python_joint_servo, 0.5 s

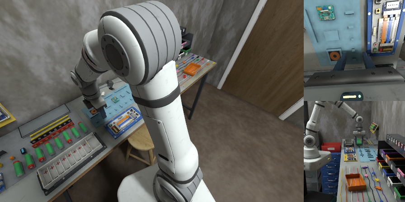R joints -27 15 115 0 51 94, 460 204 47, 0 0 -100, -92 -39 0, 47. Torso joints 349. Camera -3 120 557, 63 -26 -73, -38 -92 0
arm.servo_j([-0.472, 0.253, 1.999, 0.003, 0.886, 1.639])
arm.gripper.move(0.047)
torso.move(0.349)

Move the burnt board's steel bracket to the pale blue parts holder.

arm.servo_j([-0.448, 0.057, 2.275, 0.003, 0.811, 1.614])
